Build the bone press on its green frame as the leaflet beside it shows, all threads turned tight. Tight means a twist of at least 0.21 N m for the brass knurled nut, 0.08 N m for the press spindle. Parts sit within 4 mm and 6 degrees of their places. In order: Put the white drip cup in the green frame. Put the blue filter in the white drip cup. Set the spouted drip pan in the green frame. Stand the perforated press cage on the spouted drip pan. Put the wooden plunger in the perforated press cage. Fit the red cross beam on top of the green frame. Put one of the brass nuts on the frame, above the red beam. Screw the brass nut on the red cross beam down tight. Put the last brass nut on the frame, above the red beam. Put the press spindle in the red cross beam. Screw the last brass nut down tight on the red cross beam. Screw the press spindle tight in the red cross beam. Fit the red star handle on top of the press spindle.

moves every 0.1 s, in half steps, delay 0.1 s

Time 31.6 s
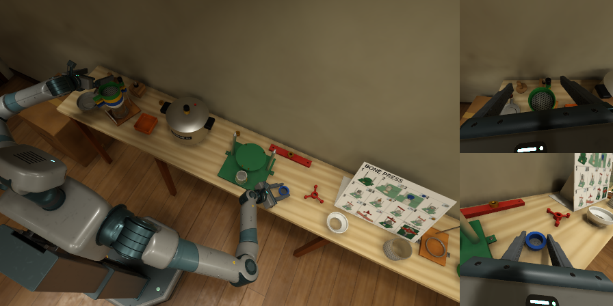C563 R590844376579550536542500409055e526782272 L353767493522557579596500473128e260753416

R498498499500500500496
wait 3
R501472498
R501446498
R501426498
R499428497
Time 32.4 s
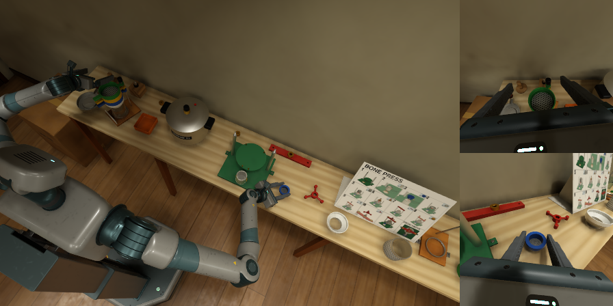C563 R590838376579550536542500409055e528779271 L353767493522557579596500473128e260753416

R498450499
R498472499
R498490499
hold
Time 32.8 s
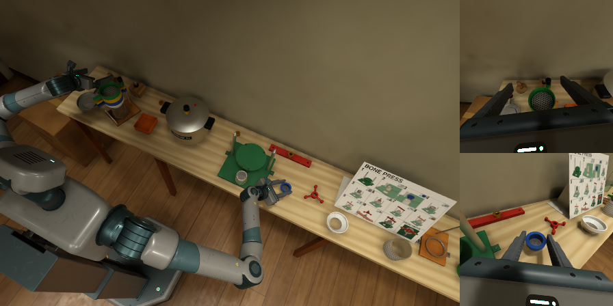C563 R590832376579550536542500409055e530776270 L353767493522557579596500473128e260753416

hold
R467486504500496500500
R430474511500490500500
R393466519500482500500
R371464522500478500500
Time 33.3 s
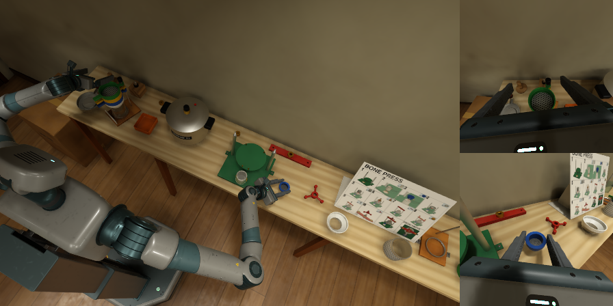C563 R584830377578550538544500410055e530775268 L353767493522557579596500473128e260753416

R360464523500476500500
R354464525499476502500
R353466524499476502500
R354466526500476500500
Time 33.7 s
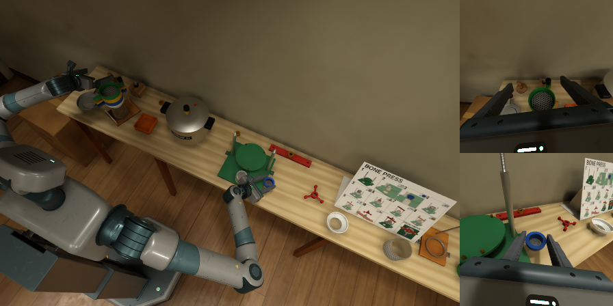C563 R561824381572551548556499417055e529775267 L353767493522557579596500473128e260753416

R355468527502476501500
R363474531503476499500
R397498537503482499500
R437522543501486498500
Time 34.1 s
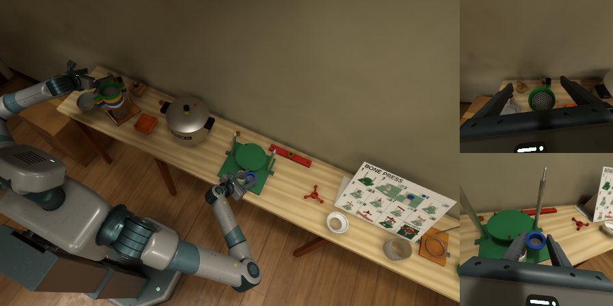C563 R538819386565550557566500425055e526781270 L353767493522557579596500473128e260753416

R473526533
R490518520
hold
hold
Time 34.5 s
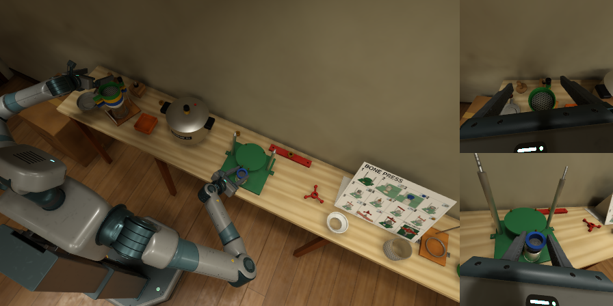C563 R533823391562550560570499428055e524785273 L353767493522558579596500473128e260753416

hold
hold
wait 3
R502498496
hold
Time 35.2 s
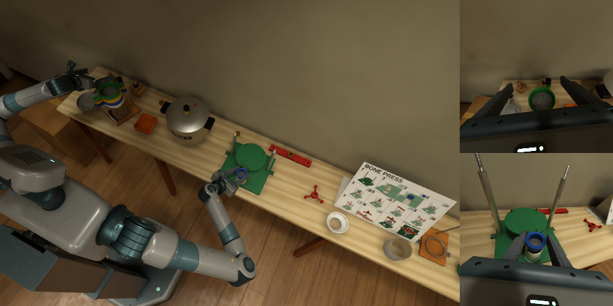C563 R533823391562550560570499428055e524785273 L353767493522557579596500473128e260753416

hold
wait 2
R500506500
R501514503
R501520503
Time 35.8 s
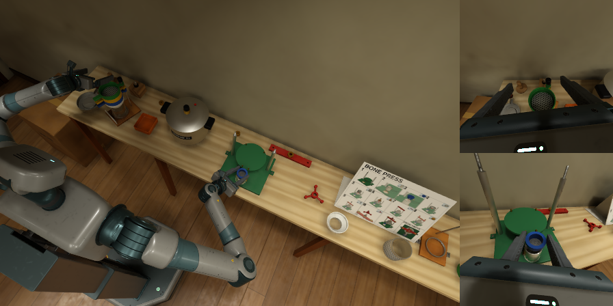C563 R533824391562550560570499428055e524785273 L353767493522557579596500473128e260753416

R499522502
R498522499
R498522499
R499522497
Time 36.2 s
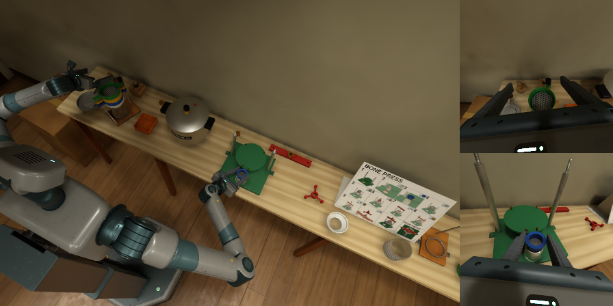C563 R533828392562550560570499428055e523786273 L353767493522557579596500473128e260753416

R499520497
R499514497
hold
hold
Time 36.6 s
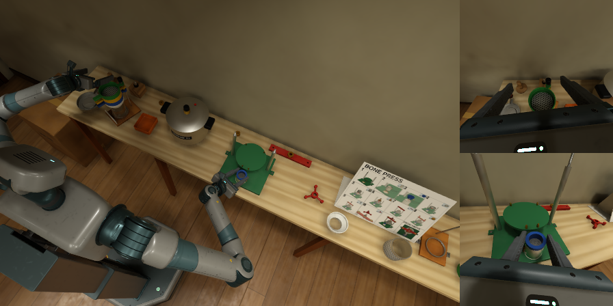C563 R533831392562550560570499428055e522788273 L353767493522557579596500473128e260753416

hold
R501500498500500500521
hold
hold
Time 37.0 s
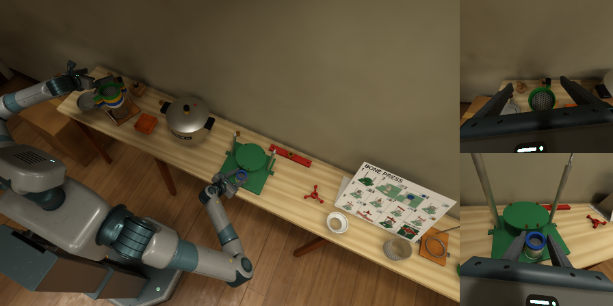C563 R533831392562550560570499428076e522788273 L352767493522557579596500473128e260753416

hold
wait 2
R488470488e501496494 L468514511488496501496
R479442479 L433532527475494501490
R475414474 L394554544460488500500
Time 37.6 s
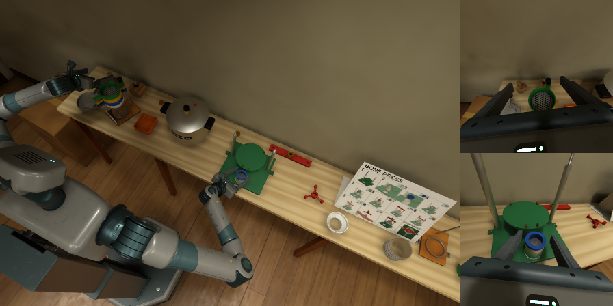C563 R532829391562550560570499428076e522787272 L350768494521560577596500474118e258751415

R479396479499498502500 L370568552448486501495
R497384496498494504500 L363586553444484501500
R518378513496490503500 L366600551440482504496
R532376527496488503500 L380620541439480506500
